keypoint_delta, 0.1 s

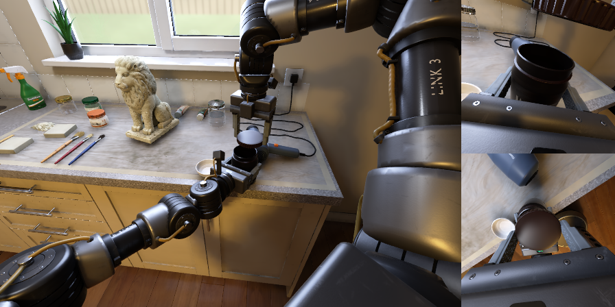R 58 308 503, 1 100 0, 88 0 -47, 79. L 48 413 511, 51 14 85, 85 0 -52, 81. Camera 477, 0 59 81, 100 0 0

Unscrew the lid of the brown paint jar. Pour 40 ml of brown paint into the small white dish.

R534475492507500495491501504 L500500500492501505508500495
